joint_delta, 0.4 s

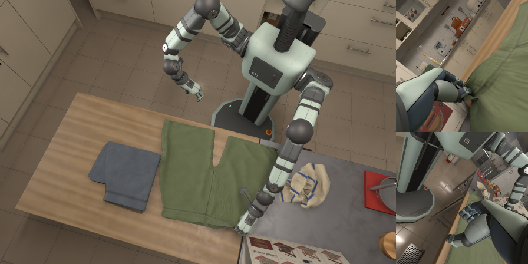R joints 151 8 -26 117 -53 -49 -97, 367 -222 151, -1 -1 -100, -27 96 0, 49, tips 13 8 104, 18 70 105, 4 70 105, -11 71 102. L joints 112 6 -12 71 -10 17 2, 716 306 42, 34 3 -94, -94 -7 -34, 0, tips 17 -38 104, 19 -46 107, 4 -32 101, -10 -38 102. Torso joints 663. Base. Camera 843 147 1142, -31 -21 -93, -62 78 3

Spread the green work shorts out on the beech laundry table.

R500500500500500500500501t500500500i500500500m500500500r500500500 L493495509482528486520500t502462471i495532482m501505496r500499500 B484526479
